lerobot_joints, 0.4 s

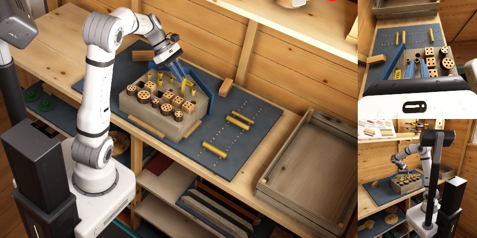R joints -14 11 112 -45 76 122, 491 -48 1072, 1 -71 -70, -100 -2 1, 13. Torso joints 441. Base. Camera -523 -658 2049, 60 36 -71, 58 -81 9
{"j1.pos": -14.5, "j2.pos": 10.8, "j3.pos": 112.0, "j4.pos": -45.4, "j5.pos": 76.4, "j6.pos": 122.4, "grip.pos": 12, "t1.pos": 440.9, "forward.pos": 0.0, "left.pos": 0.0, "turn_left.pos": 0.0}

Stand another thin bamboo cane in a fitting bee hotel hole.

{"j1.pos": -14.5, "j2.pos": 14.4, "j3.pos": 115.8, "j4.pos": -47.0, "j5.pos": 71.2, "j6.pos": 127.9, "grip.pos": 0, "t1.pos": 440.9, "forward.pos": -0.2, "left.pos": 0.0, "turn_left.pos": 0.0}
